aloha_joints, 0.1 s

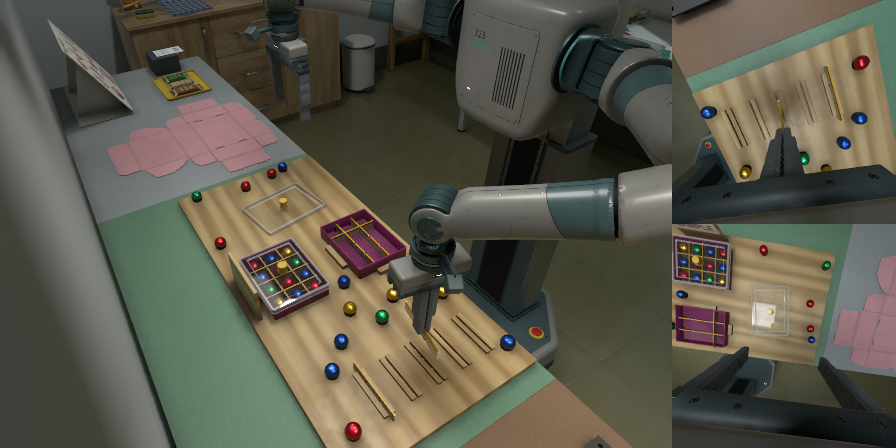R joints 97 57 -81 121 -79 100 -115, 499 -295 267, 0 0 -100, 0 -100 0, 128. L joints 100 51 -116 110 -90 71 -44, 564 308 92, 1 0 -100, 98 -20 0, 2. Torso joints 690. Base. Camera 965 698 791, -39 -66 -64, -85 53 -3
[1.750, 0.897, -2.026, 1.917, -1.579, 1.234, -0.775, 0.02, 1.685, 0.994, -1.415, 2.112, -1.387, 1.753, -2.001, 1.00, 0.690, 0.000, 0.000, 0.000]

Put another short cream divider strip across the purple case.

[1.761, 0.826, -2.016, 1.966, -1.567, 1.242, -0.862, 0.00, 1.688, 0.993, -1.413, 2.111, -1.384, 1.756, -2.001, 1.00, 0.688, 0.000, 0.000, 0.000]
